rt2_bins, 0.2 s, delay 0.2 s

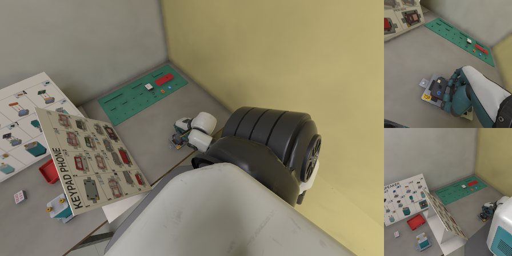R 288 -277 21, 0 18 -98, 97 -22 -4, 10, tips 17 29 107, 18 63 108, 6 44 66, -10 42 59, -22 41 54. Base. Head -50 60. Camera 32 -55 684, 32 -38 -87, -76 -64 0

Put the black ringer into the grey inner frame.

0 128 128 128 128 128 128 224 128 125 129 128 131 129 128 128 128 128 128 128 128 128 128 128 128 128 128 128
